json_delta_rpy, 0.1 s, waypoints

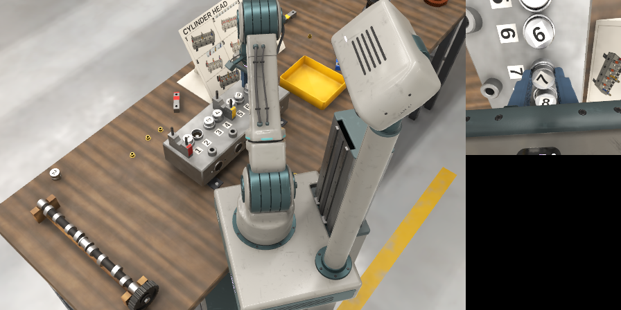R -30 -530 142, 0 1 -100, 60 -80 -1, 30. Base. Camera 278 610 1312, -13 -59 -80, -98 22 0

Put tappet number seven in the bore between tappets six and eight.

{"arm": {"position": {"x": -0.1, "y": -0.1, "z": -0.1}, "rotation": {"roll": 0.2, "pitch": 0.0, "yaw": 0.3}, "grip": 0.39}}
